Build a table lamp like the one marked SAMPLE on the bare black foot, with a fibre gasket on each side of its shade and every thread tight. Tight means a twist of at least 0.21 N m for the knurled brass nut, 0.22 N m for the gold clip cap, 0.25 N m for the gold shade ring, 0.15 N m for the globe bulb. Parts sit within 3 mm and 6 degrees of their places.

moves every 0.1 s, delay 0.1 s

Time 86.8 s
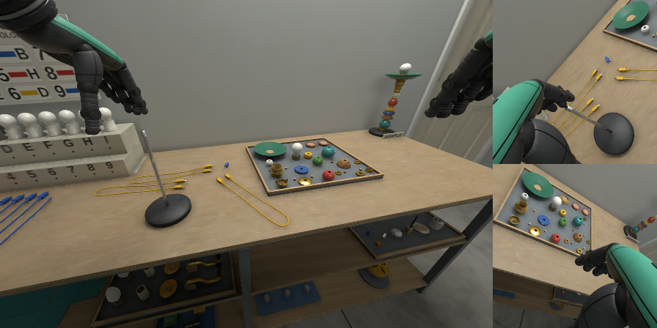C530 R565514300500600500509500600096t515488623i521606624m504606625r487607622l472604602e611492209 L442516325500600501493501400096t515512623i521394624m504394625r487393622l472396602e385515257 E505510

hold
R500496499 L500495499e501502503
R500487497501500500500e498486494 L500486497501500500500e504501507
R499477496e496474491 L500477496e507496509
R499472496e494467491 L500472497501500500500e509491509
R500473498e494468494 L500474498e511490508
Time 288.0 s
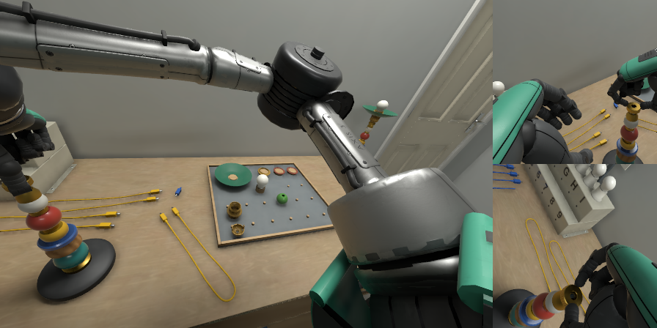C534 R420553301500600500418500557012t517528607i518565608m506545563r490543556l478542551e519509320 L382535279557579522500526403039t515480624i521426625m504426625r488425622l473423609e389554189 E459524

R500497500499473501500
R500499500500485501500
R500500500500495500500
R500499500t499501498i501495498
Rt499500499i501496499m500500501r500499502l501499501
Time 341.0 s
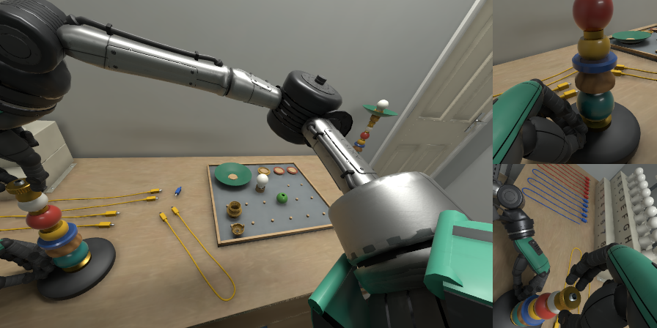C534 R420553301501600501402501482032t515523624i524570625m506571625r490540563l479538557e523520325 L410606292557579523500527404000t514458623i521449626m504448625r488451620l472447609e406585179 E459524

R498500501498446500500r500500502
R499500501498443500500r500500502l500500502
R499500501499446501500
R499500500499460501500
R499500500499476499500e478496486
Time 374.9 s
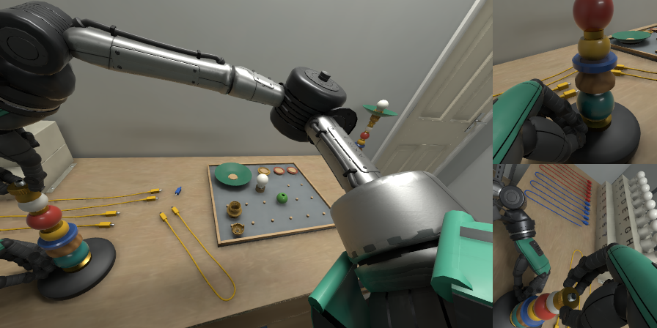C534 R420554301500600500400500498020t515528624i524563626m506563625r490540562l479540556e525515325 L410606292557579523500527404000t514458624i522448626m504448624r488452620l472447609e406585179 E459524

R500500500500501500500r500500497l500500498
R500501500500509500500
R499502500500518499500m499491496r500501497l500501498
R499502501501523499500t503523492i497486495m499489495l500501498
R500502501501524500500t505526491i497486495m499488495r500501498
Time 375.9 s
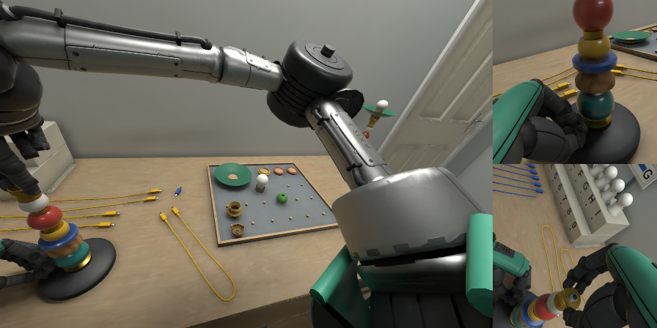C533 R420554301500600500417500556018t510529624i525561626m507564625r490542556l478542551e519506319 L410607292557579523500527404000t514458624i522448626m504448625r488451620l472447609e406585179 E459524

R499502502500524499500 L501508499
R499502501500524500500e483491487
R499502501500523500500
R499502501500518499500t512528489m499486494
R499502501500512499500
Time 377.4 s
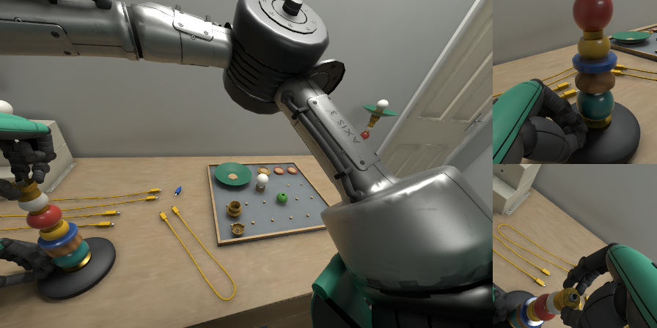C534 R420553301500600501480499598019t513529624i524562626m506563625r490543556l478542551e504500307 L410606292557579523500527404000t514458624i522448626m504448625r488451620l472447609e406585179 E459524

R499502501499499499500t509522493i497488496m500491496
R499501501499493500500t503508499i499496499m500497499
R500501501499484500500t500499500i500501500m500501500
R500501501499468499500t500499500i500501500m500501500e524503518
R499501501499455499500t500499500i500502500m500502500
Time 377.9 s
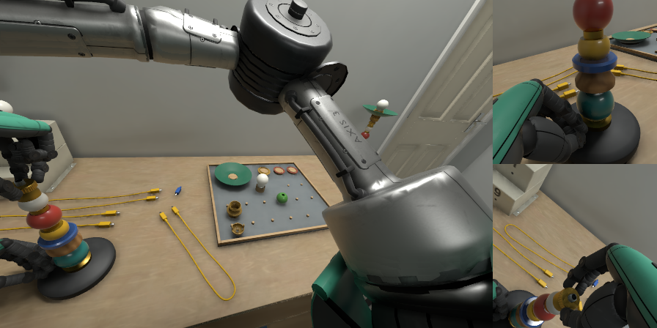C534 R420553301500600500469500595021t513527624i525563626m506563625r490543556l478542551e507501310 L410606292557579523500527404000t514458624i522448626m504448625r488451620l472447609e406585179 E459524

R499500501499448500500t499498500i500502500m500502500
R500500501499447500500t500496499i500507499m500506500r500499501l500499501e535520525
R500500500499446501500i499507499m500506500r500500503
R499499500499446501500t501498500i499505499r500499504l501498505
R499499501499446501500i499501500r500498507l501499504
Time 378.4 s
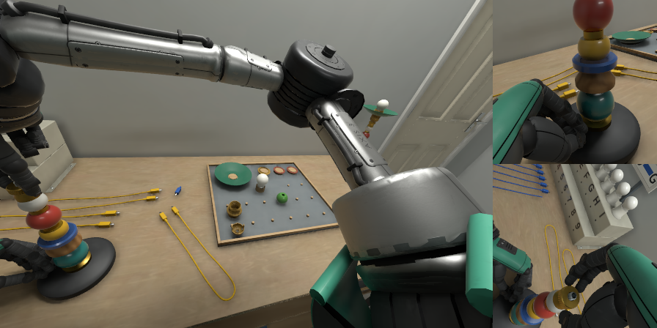C534 R421554301501600500403501525033t514522624i524571625m506570625r490543558l478541552e524512323 L410606291557579523500527404000t514458624i522448626m504448624r488452620l472447609e406585179 E459524

R499499501498449501500l501498504e497527507 L500507499
R498499501498460501500t501501500r500499502l501499503
R498499500499474501500r500500502
R499500500499487500500l500500502
hold
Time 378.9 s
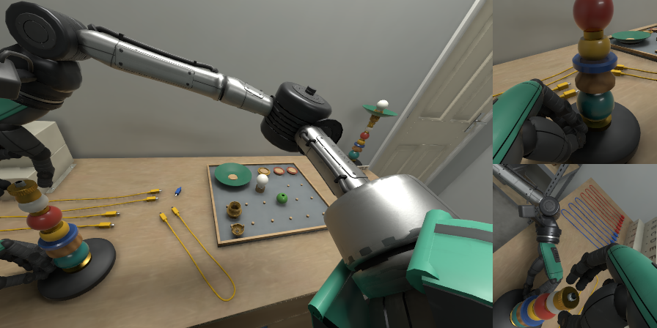C534 R420554301500600500409500459034t515523624i523571625m506571625r490541564l479539557e521522325 L410607292557579523500527404000t514458624i522448626m504448624r488452620l472447609e406585179 E459524

Rr500499501l500500501
Rl500500501
Rt500502500i500498500m501498500
R499501500500501500500t500504500i500495500m501495500
hold
R499501501500501500500t500504500i500495500m500495500
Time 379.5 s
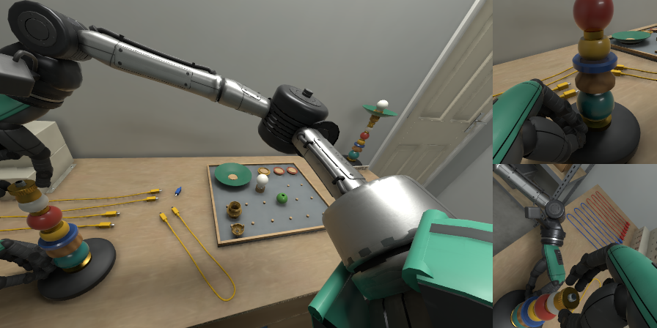C534 R420554301500600500410500456028t515525624i523568625m507568625r490540566l478539559e521522325 L410607292557579523500527404000t514458624i522448626m504448624r488452620l472447609e406585179 E459524

Rt500503500i500495500m500495500
Rt500499500i500495500m500495500
Rt500504499i500498499m500498499
Rt501515496i499494498m499494497r500501498l501501498
Rt502526492i498489496m499490495r500500497l501501497
Rt503528490i498487496m499488495
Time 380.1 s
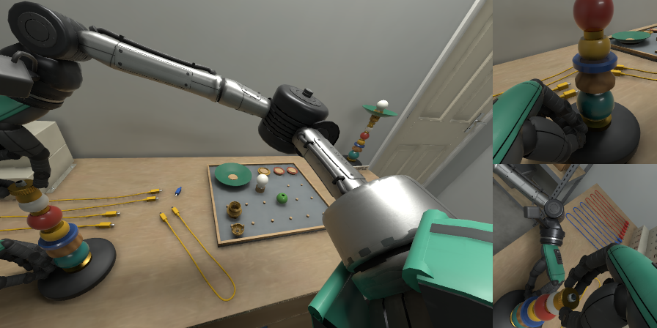C534 R420554301500600500410500457021t515528624i524564625m506564625r490541565l479539558e521522325 L410607292557579523500527404000t514458624i522448626m504448624r488452620l472447609e406585179 E459524

Ri498486495m499487494r500500497l501501498
Rr500500497l501501498
Rl500500498
R499500500500501500500m500487495r500500497l500500498
R499501500500508500500
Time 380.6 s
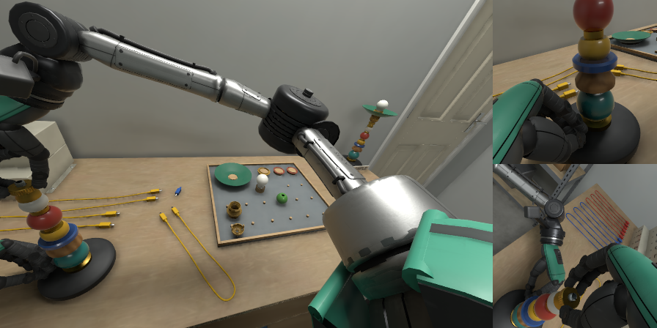C534 R420554301500600500410500457019t515529624i524564625m505563625r490540561l479540554e521522325 L410607292557579523500527404000t514458624i522448626m504448624r488452620l472447609e406585179 E459524

R499502500500515500500r500501497l500501498
R499502500501518500500e508489500
R499502501501519500500
R499502501500519500500r500501498l500501499
R499502501500519500500t508527490i498488496
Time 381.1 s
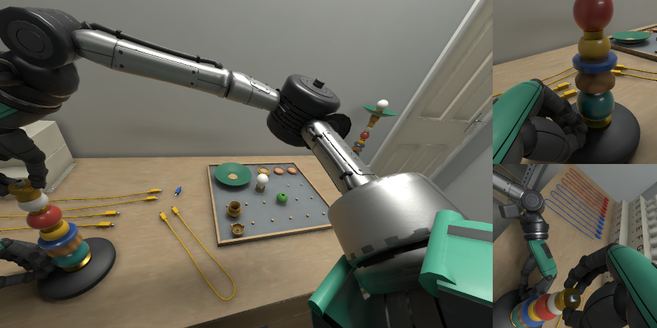C534 R420554301500600500401500487019t510529623i524562625m506564625r490541557l478541552e524517325 L410606292557579523500527404000t514458624i522448626m504448625r488451620l472447609e406585179 E459524

R499502502500515500500
R499502502500510500500t512527491m499486494r500502499l500500499e501492498
R499502502500507500500
R499502502500506499500t514527490
R499502502500507499500
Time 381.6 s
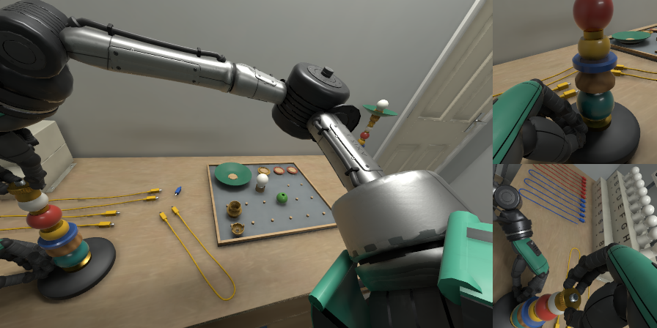C534 R420554301499600500400499504018t509530623i525562625m506564625r490543556l478542551e525514324 L410606292557579523500527404000t514458624i522448626m504448625r488451620l472447609e406585179 E459524

R499502502500507500500
R499502501500507500500
R499502501500507499500
R499502501500507499500t512527490i497487496
R499502501500506500500
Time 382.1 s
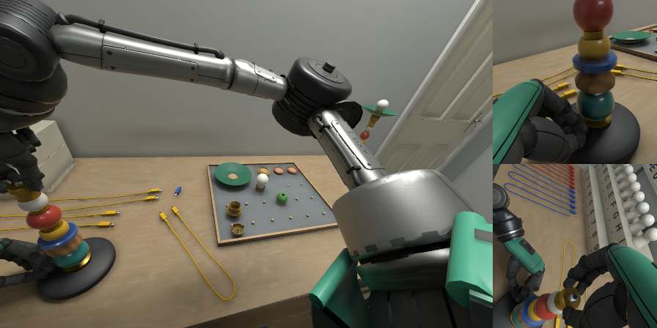C534 R420554301500600500401500516018t511529624i525562625m505564625r490544556l478542551e525512324 L410606292557579523500527404000t514458624i522448626m504448625r488451620l472447609e406585179 E459524

R499502501500506500500
R499502501500508499500t512527490i496486495
R498502501501512499500
R499502501501516500500e496488494
R499502501500514500500
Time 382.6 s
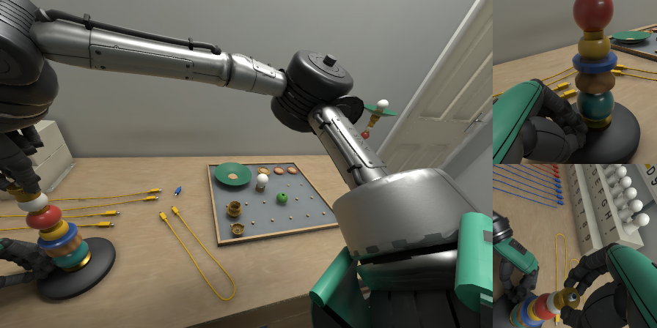C534 R420553301500600500405500532019t514529624i524563625m505563625r490544556l478542551e524510322 L410606292557579523500527404000t514458624i522448626m504448625r488451620l472447609e406585179 E459524

R499502501500510499500
R499502501500507499500
R499501501500500500500
hold
hold
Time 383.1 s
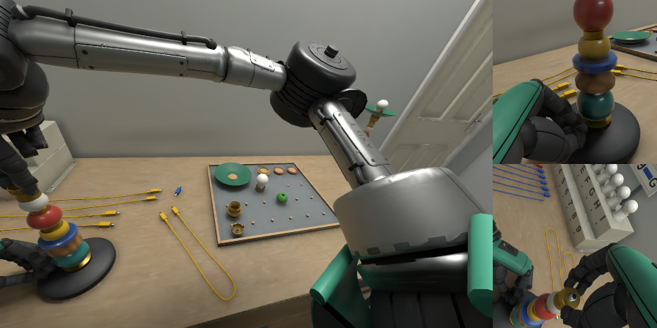C534 R420553301499600500409499541019t514529624i524563625m505563625r490544556l478542551e522507321 L410606292557579523500527404000t514458624i522448626m504448625r488451620l472447609e406585179 E459524

hold
hold
R499501501500491499500t510525491i498486495m500489495
R499501501500482499500t505512497i499494498m500495498
R499501501499485500500t499500500i499500500m500501500
R499501500499492500500t498499500i499501500
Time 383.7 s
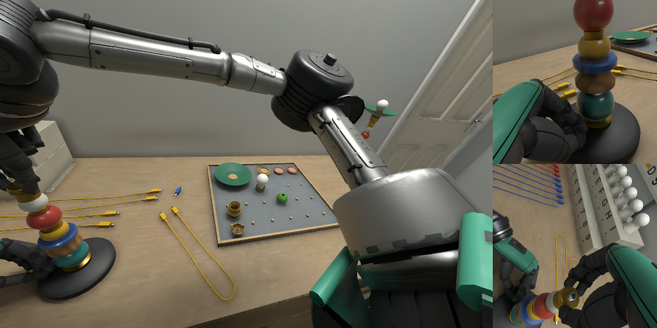C534 R420553301500600500403500524021t516528624i524564625m505563625r490544556l478542551e524511323 L410606291557579523500527404000t514458624i522448626m504448624r488452620l472447609e406585179 E459524

R499501500500497500500t498499500i500501500m500502500
Rt499498500i500501500m500502500
Rt499497500i500503500m500504500
Rt500495500i500505500m501506500r500498504l501499504
R499500501t500497500l500499503
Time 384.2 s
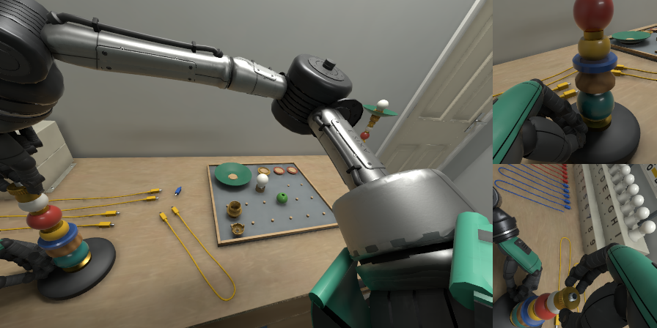C534 R420554301500600500402500521027t514525624i523567626m505567625r490543556l478542551e524511323 L410606292557579523500527404000t514458624i522448626m504448624r488452620l472447609e406585179 E459524

Rr500498507l501498506
Rt501500500r500499504l500499503
Rr500500504
Rt501503500i500497500m500498500r500499504l500500503
R499500500500499500500t500505500i500495500m500495500
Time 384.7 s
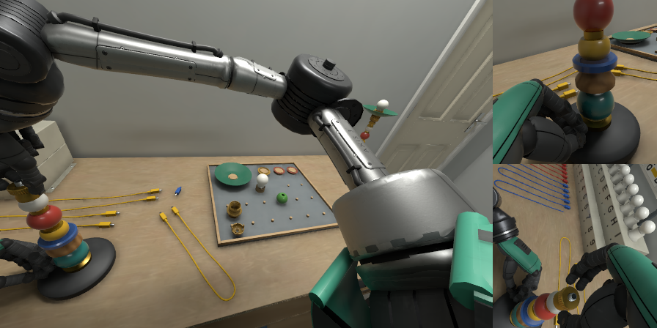C534 R420554301500600500402500522033t515523624i524571626m506571625r490541563l478540556e524511323 L410606292557579523500527404000t514458624i522448626m504448625r488452620l472447609e406585179 E459524

Ri500495500
Rt500504500i500494500m500495500
Rt500499500i500494500m500495500
Ri500497500m500495500
Rt500502500m501500500
Rt501513497i499493498m500496498r500500499l501500499
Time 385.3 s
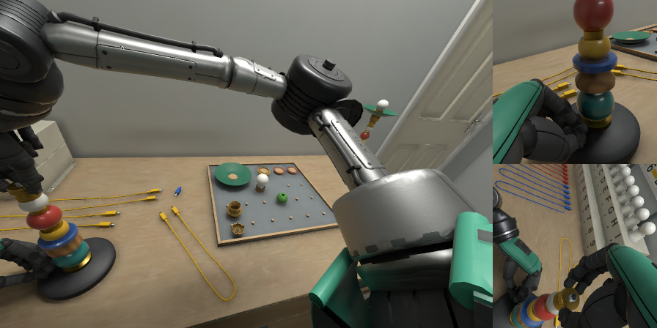C534 R420553301500600500402500521024t515525624i524564626m506564626r490540566l478539559e524511323 L410606292557579523500527404000t514458624i522448626m504448625r488452620l472447609e406585179 E459524

Rt502523493i498488496m500491495r500500497l501500497
Rt503529490i498485494m499487494
Rt503527490r500500497
Rt503527490i497484494r500500497l500500498
Ri497485495m500487495l500500498
R500500501500501500500r500500497l500501498
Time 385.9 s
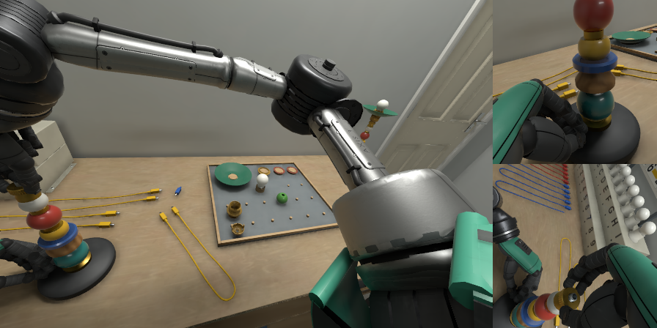C534 R420554301500600500402500521019t515529624i524563625m506563625r490540562l479540556e524511323 L410606292557579523500527404000t514458624i522448626m504448625r488452620l472447609e406585179 E459524

R500501501500507500500
R500502500500514500500r500500497l500501498e496488494
R499502500500517499500
R499502501500518499500
R500502501500518500500m499486494r499501499l500501498
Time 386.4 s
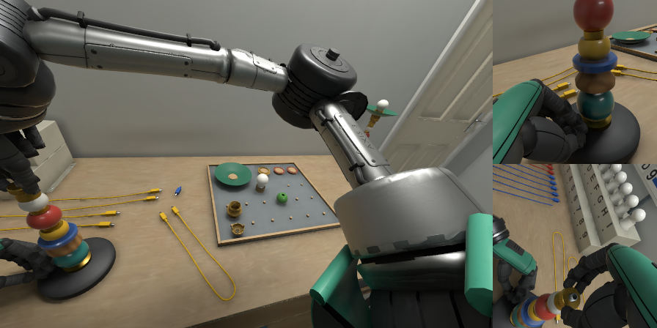C534 R420553301500600500408500539019t512529624i525562625m507564625r491540558l479541553e522507321 L410606292557579523500527404000t514458624i522448626m504448625r488451620l472447609e406585179 E459524

R500502501501518500500
R500502501501518499500t510527490m498485493
R500502502500518499500r500501499
R500502502500514499500
R500501502500509500500t514527491r500502499
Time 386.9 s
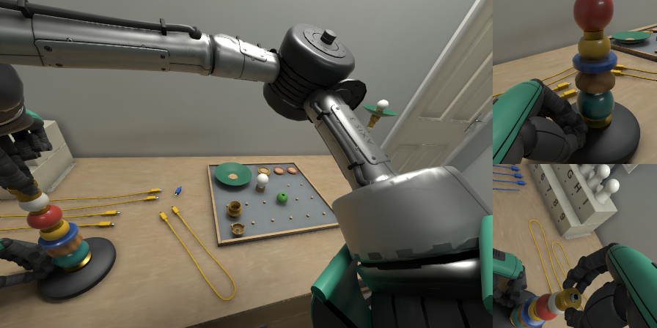C534 R420554301500600500423500564018t508530623i525561625m506564625r490541557l478542551e518504318 L410606292557579523500527404000t514458624i522448626m504448625r488451620l472447609e406585179 E459524

R500500501500499500500
Rt515527490
L501508500
R499501501
Rt516527490i496485495
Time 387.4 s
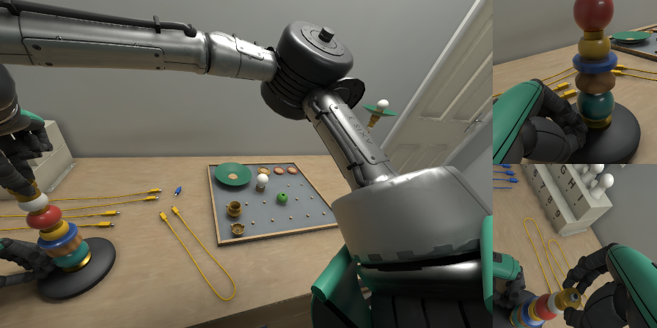C534 R420554301500600500425500566018t509530624i525561625m505564625r490542556l478542551e518504317 L410606292557579523500527404000t514458624i522448626m504448624r488452620l472447609e406585179 E459524

R499501501500499500500t513522493i497488496m500488495
R499501501500491500500t505509498i499495498m500495498
R499501501499483500500t499500500i500501500m500501500
R499501501499486500500t499499500i500501500
R499501501500494500500t499499500i500502500m500502500
Rt500498500i500502500m500503500
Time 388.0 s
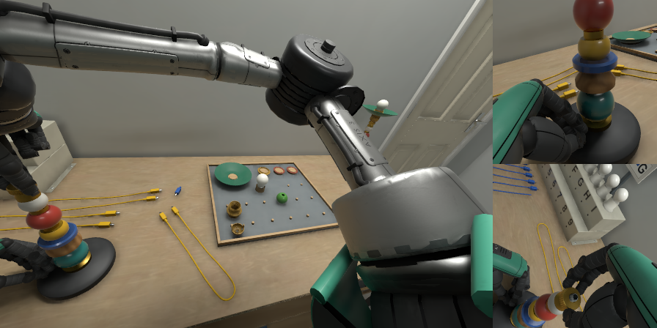C534 R420554301500600500414500551022t509527624i526563626m505565625r490542556l478542551e520507320 L410606292557579523500527404000t514458624i522448626m504449624r488452620l472447609e406585179 E459524

Rt501496500i500506500m500505500r500500501l500500501
Rt504490500i499511500m500510500r500500503l500498504
Rt504489500i499513500m501511500r500499503l500499503 L500507499
Rt504492500i499509500m501507500r500498507l501498505
Rt502497500m501503500l500500503
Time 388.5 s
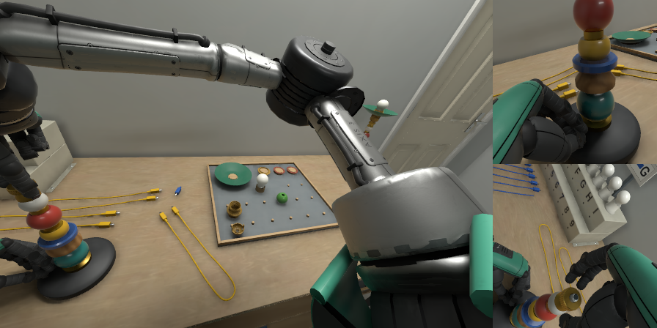C534 R420554301500600500414500551045t513517624i525576626m506577625r490542559l478540554e521507320 L410606292557579523500527404000t514458624i522448626m504448624r488452620l472447609e406585179 E459524

R500498501i499501500r500500504l500500503 L500506498
R501488502r500500502l500500502 L494497495
R505477503500499499500r500500502e508490498 L487486491
R520483508500495499500e522496505 L481469490
R537498512500492500500l501500501e541505513 L480458489
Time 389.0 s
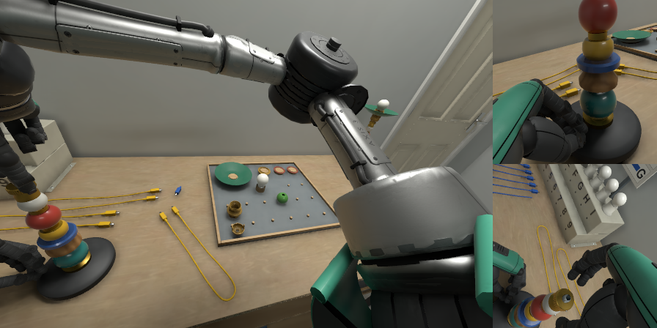C534 R422547301500600500413500550048t514515624i524578626m506578625r490540565l478540558e526504320 L407602289557579522500526403000t514458624i522448626m504448625r488449622l472447609e404582177 E459524

R547511516499490500500 L482454491
R548515517499490500500t501500500 L483453493
R547517516500490499500l500499501 L483453494
R546517515500490499500 L482453494
R546517515500490499500e553520498 L483453494
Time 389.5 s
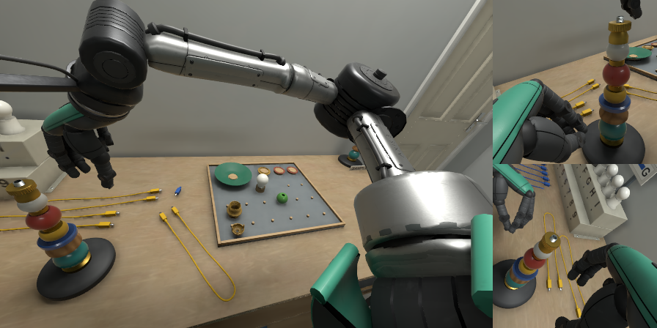C534 R446554310500600500406500534048t515515624i524578626m506578625r490540566l479539559e553515326 L397578285557579522501526403000t514458624i522448626m504448625r488449622l472447609e397573179 E459524

R547517515499490499500 L484453494499501500500
R547516516499490500500 L484453494
R546517516500490500500 L484452495
R546517516500490499500 L483453495
R546516515499490499500 L484454495499500499500
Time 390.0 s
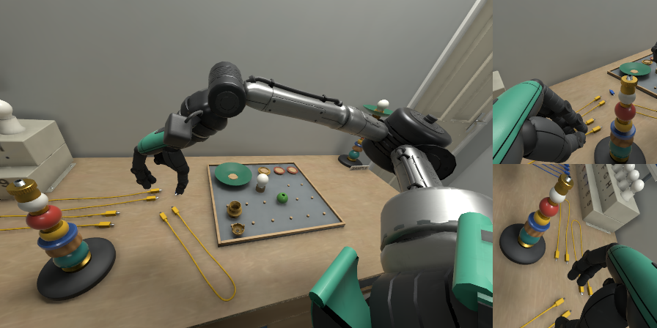C534 R469562317499600500402499518048t515515624i524578626m506578625r490540566l479539560e576525322 L389555282557579521500525403000t514458624i522448626m504448625r488449622l472447609e393565184 E459524

R546517515499489499500 L487461495
R545518515500489499500 L490471496500500500500
R543523515500490499500 L494484498
R540528514500491499500
R535534512500492500500 L500500500
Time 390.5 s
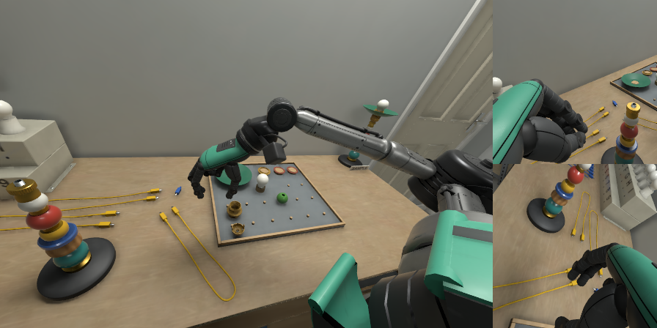C534 R495574326500600500400500498048t515515624i524578626m506578625r490540566l479539560e600536304 L382536279558579520500525403000t514458624i522448626m504448625r488449622l472447609e390555191 E459524

R530538510500493500500e516511479
R524543509500495500500e510510485 Le499498497
R518546507499496499500
R512539504500497500500 Lt501496500i499504499
R508532501
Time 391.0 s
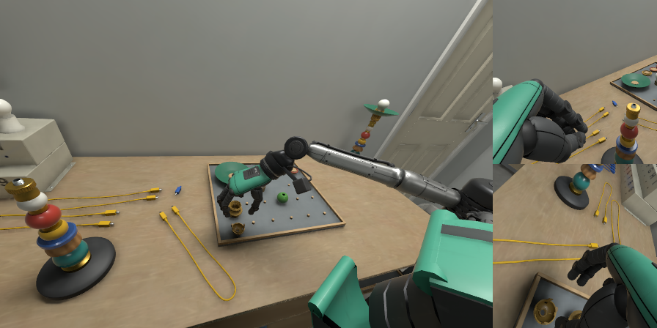C534 R508593330500600499401500488048t515515624i524578626m506578625r490540566l479539560e605540297 L382536279558579520500525403000t514458624i522448626m504448625r488449622l472447609e389554190 E459524

R503517502 Lt501496499
R501506501 Lt501497499i500503499
hold
hold
hold
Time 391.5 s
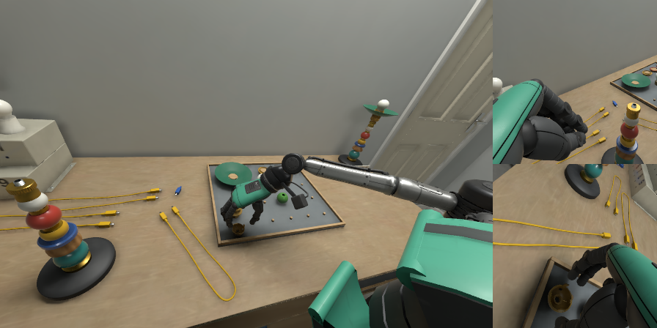C534 R511602331500600500401500487048t515515624i524578626m506578625r490540566l479539560e605540297 L382537279558579520500525403000t514458624i521448626m504448625r488449622l472447609e389554190 E459524

hold
hold
R500499499
hold
R500499499
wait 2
R498509500
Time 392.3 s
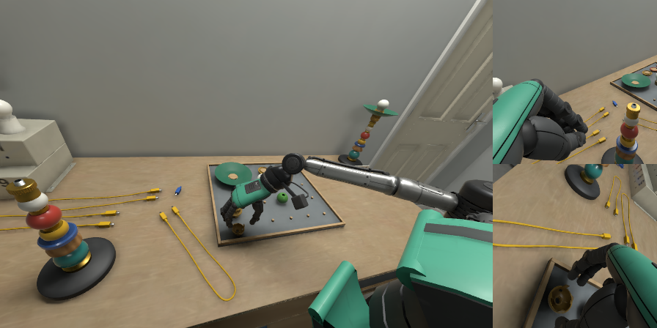C534 R511602330500600500401500487048t515515624i524578626m506578625r490540566l479539560e605540297 L382537279558579520500525403000t514458624i522448626m504448625r488449622l472447609e389554190 E459524

R495519500500499500500
R496520500
R498514501
R500508500
hold
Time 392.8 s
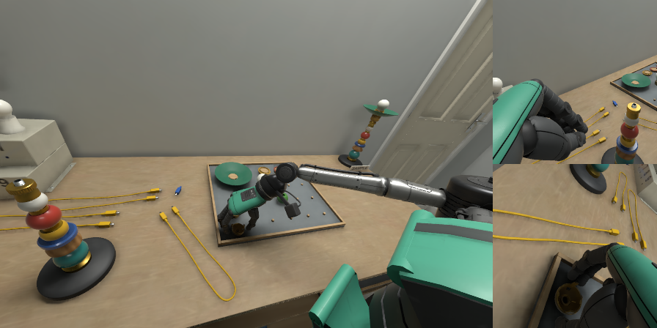C534 R509610331500600500401500486048t515515624i524578626m506578625r490540566l479539560e603539300 L382537279558579520500525403000t514458624i522448626m504448625r488449622l472447609e389554190 E459524

hold
hold
Rt500503500i500497500m500497500
Rt500505500i500495500m500495500
Ri500495500m500495500
Rt500504500i500495500m500495500
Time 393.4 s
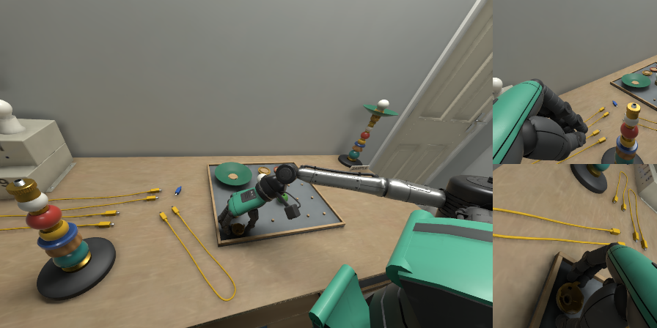C534 R509610330500600500401500486040t515519624i524574626m506574625r490540566l479539560e603539300 L382537279558579520500525403000t514458624i522448626m504448625r488449622l472447609e389554190 E459524

Rt500503500i500495500m500495500
Rt500503500i500494500m500495500
Rt500504500i500494500m500495500
Rt500499500i500499500m500495500
Rt500505499i500498499m500499499
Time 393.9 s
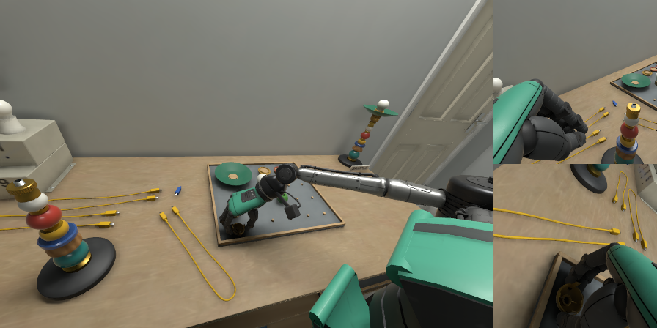C534 R509610331500600500401500486033t515520624i524568626m506568626r490540566l479539560e603539300 L382537279558579520500525403000t514458624i522448626m504448625r488449622l472447609e389554190 E459524

Rt501511498i499495498m500497498r500500497l501501498
Rt501517497i499493498m500496498 Lt501496499
Rt501515497m500494498r500500497l501500497
Ri499492498r500500497l501500497
Rm500493498
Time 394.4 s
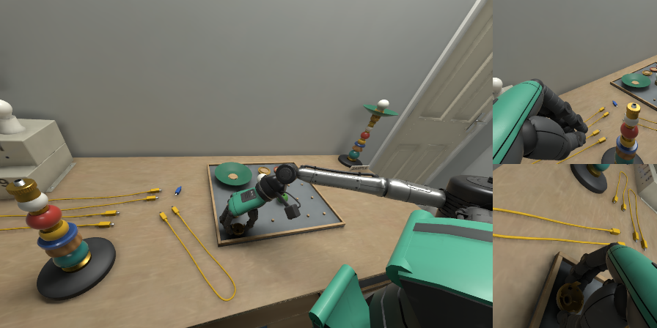C534 R509610330500600500401500486031t515522624i524568625m506568625r490540563l479539557e603539300 L382537279558579520500525403000t514457624i522448626m504448625r488449622l472447609e389554190 E459524

Rr500500497l500500498 Lt501497499
Rr500500497l500500498
hold
Rr500501497l500501498
R500497500
R500488500
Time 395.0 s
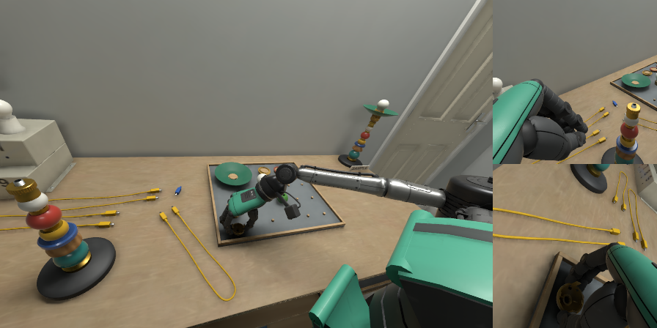C534 R509610330500600500401500486031t515522624i524568625m506568625r490540558l479540553e603539300 L382537279558579520500525403000t514457624i522448626m504448625r488449622l472447609e389554190 E459524

R500476500r499501499l500501499
R498462499
R496453498
R495449497500501499500r500501499l500501499e500501499
R494448497e496501504
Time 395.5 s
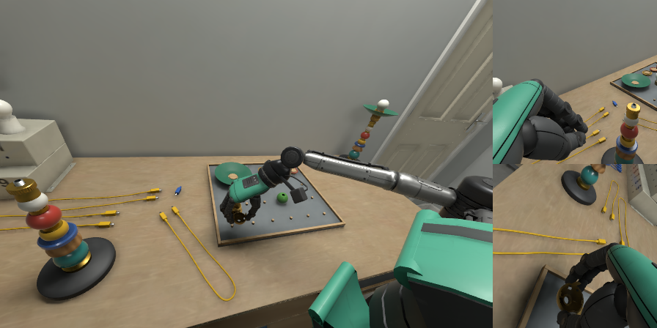C534 R508595330500600500401500486031t515522624i524568625m506568625r490542557l478541552e605539298 L382537279558579520500525403000t514457624i522448626m504448625r488449622l472447609e389554190 E459524

R492449497500501500500e494499508
R490450496500501500500
R484454493500502499500
R475457491500503500500
R466464489500504500500
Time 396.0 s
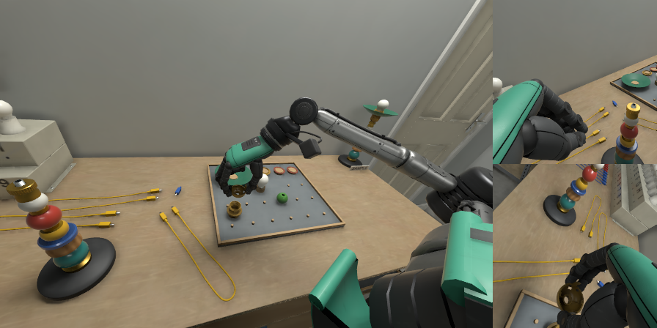C534 R503568328500600500401500489031t515522624i524568625m506568625r490542556l478542551e601537303 L382537279558579520500525403000t514457624i522448626m504448625r488449622l472447609e389555190 E459524

R460472487500504500500
R456481485500505500500
R453487483500505500500
R452491482500506500500e462479522
R452492483500506501500e460478519
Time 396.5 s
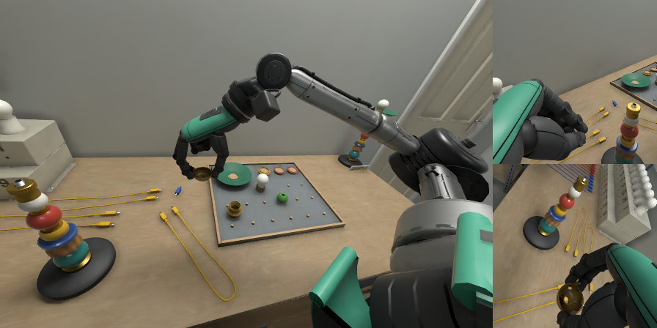C534 R481554321501600500400501496031t515522624i524568625m506568625r490542556l478542551e585528317 L382537279558579520500525403000t514457624i522448626m504448625r488449622l472447609e389555190 E459524

R452493484500506501500e458479516
R452493483500505501500e455480513
R452493483501505501500e453479509
R451493483501506501500
R451493483500506501500
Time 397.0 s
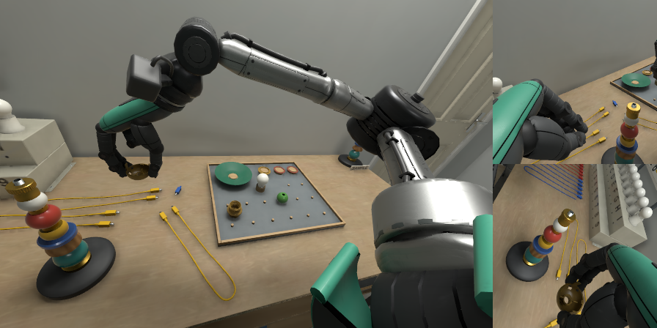C534 R455550312501600500400501507031t515522624i524568625m506568625r490542556l478542551e561516325 L382537279558579520500525403000t514457624i522448626m504448625r488449622l472447609e389554190 E459524

R452494483500506501500
R451493484501506501500e451483493
R453493484501506501500e452484489
R461494486500505501500e460489489
R471496490500503501500e471494491
